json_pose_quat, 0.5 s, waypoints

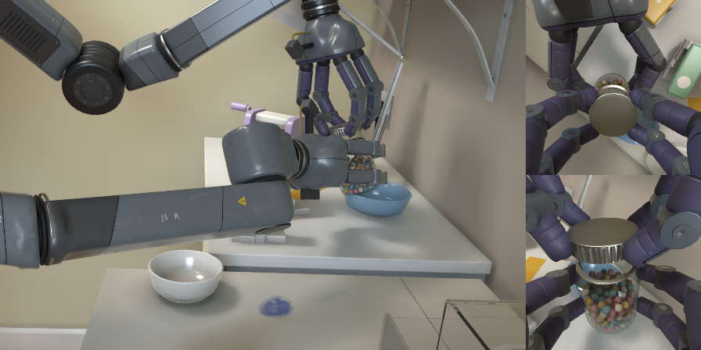R 775 265 118, 62 75 -22, 78 -55 31, 54, tips 22 -42 175, 22 32 175, -22 34 176, -22 -41 177. L 748 277 187, 32 -7 -95, -69 67 -28, 33, tips 23 26 175, 22 -26 175, -22 -25 175, -22 26 175. Camera 636 -694 390, -2 95 -30, 100 4 8
{"right": {"position": [0.775, 0.265, 0.118], "rotation": [0.172, -0.644, -0.444, -0.598], "gripper": 0.054, "thumb": [0.022, -0.042, 0.175], "index": [0.022, 0.032, 0.175], "middle": [-0.022, 0.034, 0.176], "ring": [-0.022, -0.041, 0.177]}, "left": {"position": [0.748, 0.277, 0.187], "rotation": [0.133, -0.393, 0.905, -0.097], "gripper": 0.033, "thumb": [0.023, 0.026, 0.175], "index": [0.022, -0.026, 0.175], "middle": [-0.022, -0.025, 0.175], "ring": [-0.022, 0.026, 0.175]}}

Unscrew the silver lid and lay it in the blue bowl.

{"right": {"position": [0.775, 0.265, 0.119], "gripper": 0.040, "thumb": [0.022, -0.018, 0.169], "index": [0.022, -0.010, 0.158], "middle": [-0.022, -0.011, 0.158], "ring": [-0.022, 0.012, 0.157]}, "left": {"gripper": 0.017, "thumb": [0.021, 0.007, 0.168], "index": [0.025, 0.002, 0.164], "middle": [-0.019, 0.000, 0.165], "ring": [-0.019, 0.000, 0.165]}}
